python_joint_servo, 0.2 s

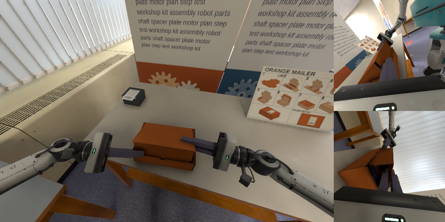R joints -1 58 -31 121 -43 26 -161, 385 -69 920, 35 93 -10, 39 -5 92, 9. L joints 14 66 -42 112 -34 50 -122, 340 100 906, 2 -99 -17, -93 5 -37, 0. Torso joints 339. Base. Head 0 44. Camera 152 0 1312, 72 0 -69, 0 -100 0
right.servo_j([-0.010, 1.019, -0.542, 2.120, -0.754, 0.458, -2.802])
right.gripper.move(0.009)
left.servo_j([0.237, 1.149, -0.731, 1.958, -0.596, 0.872, -2.130])
left.gripper.move(0.000)
torso.move(0.339)
base.move(0.000, 0.000, 0.000)
head.move(-0.001, 0.768)

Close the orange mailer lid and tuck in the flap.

right.servo_j([-0.083, 0.938, -0.476, 2.089, -0.806, 0.525, -2.888])
right.gripper.move(0.000)
left.servo_j([0.220, 1.166, -0.732, 1.975, -0.593, 0.853, -2.131])
